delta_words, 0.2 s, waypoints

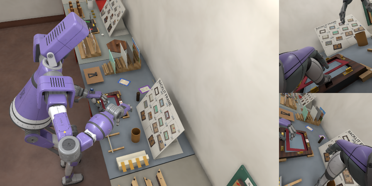R -47 1205 923, 4 100 8, 45 -8 89, 96, tips 15 -12 123, 21 106 124, 4 106 125, -13 107 122. L -189 1343 1122, 49 86 -16, -87 46 -19, 19, tips 15 -28 124, 21 -62 125, 4 -63 125, -13 -63 121. Base. Camera 1388, 3 73 68, 100 -4 0

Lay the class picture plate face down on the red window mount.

R right 0t500500500i500500500r500500500 L left 9 up 8 near 4 tipnear 1 cw 1 tipleft 3 close 1t500499500i500499500m500500500r500499500 B500500500
